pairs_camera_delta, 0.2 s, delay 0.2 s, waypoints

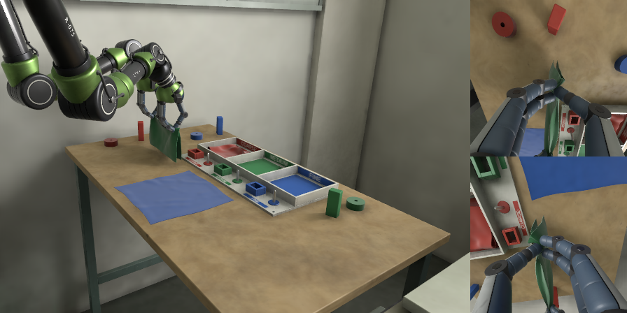R -213 -94 1295, -7 94 34, -85 13 -52, 0, tips 0 -18 142, 12 -4 143, -12 -5 143. L -312 -153 1442, -7 94 34, 85 -13 51, 0, tips 0 16 142, 12 4 143, -12 5 143. Base. Camera 513, 4 -93 -35

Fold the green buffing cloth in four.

R: position x=+0 y=+0 z=+0 rotation rx=-0.1 ry=+0.5 rz=+0.1 thumb thumb_x=+0 thumb_y=+19 thumb_z=-9 index index_x=+0 index_y=-13 index_z=-7 middle middle_x=+0 middle_y=-15 middle_z=-9 | L: position x=+0 y=-1 z=+0 rotation rx=-0.2 ry=+0.7 rz=-0.4 thumb thumb_x=+0 thumb_y=-19 thumb_z=-9 index index_x=+0 index_y=+14 index_z=-8 middle middle_x=+0 middle_y=+15 middle_z=-9 | base forward=-1 left=+1 turn_left=+0.0
